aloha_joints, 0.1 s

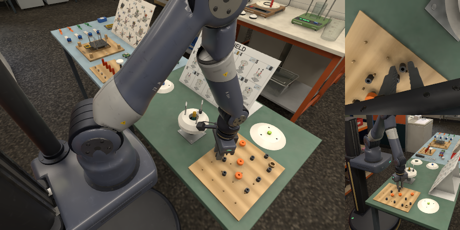R joints 23 48 106 -1 27 12, 401 -148 29, -1 0 -100, 57 82 -1, 24. Torso joints 584. Base. Camera 11 -330 644, 45 52 -72, 77 -64 2
[0.407, 0.833, 1.845, -0.011, 0.472, 0.214, 0.22, 0.584, 0.000, 0.000, 0.000]

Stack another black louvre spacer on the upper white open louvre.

[0.406, 0.834, 1.842, -0.011, 0.474, 0.216, 0.08, 0.584, 0.000, 0.000, 0.000]
